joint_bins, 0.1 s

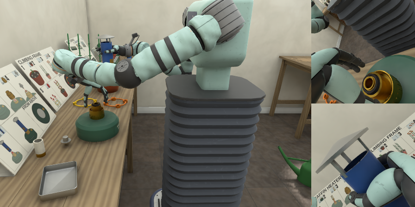R joints 0 15 -9 131 35 -43 95, 451 -132 313, 49 87 -4, 87 -49 0, 21, tips 13 22 103, 17 65 107, 3 46 104. L joints 58 13 -36 54 128 -136 -55, 458 49 138, 0 0 -100, 85 53 0, 72, tips 13 2 105, 18 -82 106, 3 -82 106. Torso joints 341. Base. Camera 246 894 495, -4 -92 -39, -100 3 2

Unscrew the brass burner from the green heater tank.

128 128 128 128 128 128 128 21 128 128 128 128 128 128 128 128 128 126 125 129 123 120 132 121 203 128 126 128 128 129 128 128 129 128 128 128 128 128
